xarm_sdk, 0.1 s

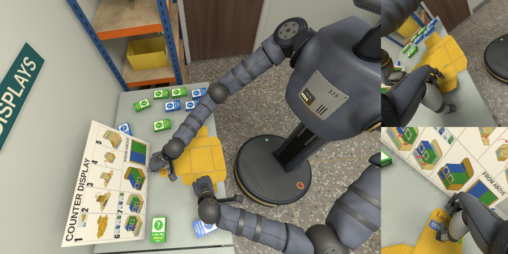R 695 -114 9, -6 2 -100, 95 -30 -6, 25, tips 16 19 106, 16 74 107, 6 44 74, -10 40 66, -22 39 60. L 545 55 18, 1 4 -100, 20 98 4, 51, tips 15 -1 125, 16 -92 126, 6 -43 75, -10 -40 66, -21 -39 59. Base. Camera 590 194 829, -11 -49 -87, -91 39 -11
right.set_servo_cartesian([694.9, -113.6, 8.8, -176.4, 0.2, 72.3])
right.set_gripper_position(219)
right.move_thumb(16.1, 19.1, 106.1)
right.move_index(16.5, 74.2, 107.2)
right.move_middle(6.3, 43.5, 74.4)
right.move_ring(-10.0, 40.1, 66.0)
right.move_little(-21.7, 38.9, 59.7)
left.set_servo_cartesian([544.9, 55.5, 17.9, 177.5, 0.3, 168.4])
left.set_gripper_position(456)
left.move_thumb(15.1, -1.3, 124.6)
left.move_index(15.6, -92.1, 125.6)
left.move_middle(6.1, -43.5, 74.6)
left.move_ring(-10.1, -40.0, 66.2)
left.move_little(-21.1, -38.8, 59.4)
base.move(0.0, 0.0, 0.0)

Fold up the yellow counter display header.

right.set_servo_cartesian([694.6, -113.8, -2.5, -176.5, 0.2, 72.6])
right.set_gripper_position(221)
right.move_thumb(16.1, 18.9, 106.1)
right.move_index(16.5, 74.4, 107.3)
right.move_middle(6.3, 43.9, 74.5)
right.move_little(-21.3, 38.5, 59.3)
left.set_servo_cartesian([544.7, 55.8, 12.7, 177.2, 0.2, 168.4])
left.set_gripper_position(458)
left.move_thumb(14.9, -1.3, 124.7)
left.move_index(15.4, -91.6, 125.1)
left.move_middle(6.1, -43.9, 74.4)
left.move_little(-21.5, -38.8, 59.3)
